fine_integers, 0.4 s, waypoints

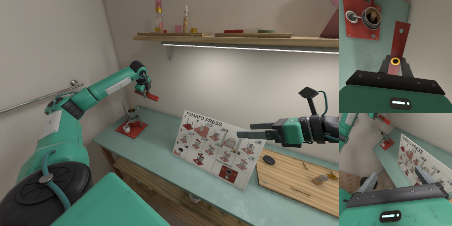R 509 -14 385, 13 81 -58, 91 -33 -25, 110. L 629 585 306, 38 23 -90, 91 9 40, 32. Base. Camera 127 54 658, 67 45 -59, 56 -83 0
50932,-1402,38495,-19632,-12027,-7773,11000,62885,58521,30634,19291,22079,6463,3180,0,0,0

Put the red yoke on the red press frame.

50973,-1545,38479,-19620,-12017,-7781,11000,62923,58387,30747,19298,22079,6493,2164,-1455,6259,-18
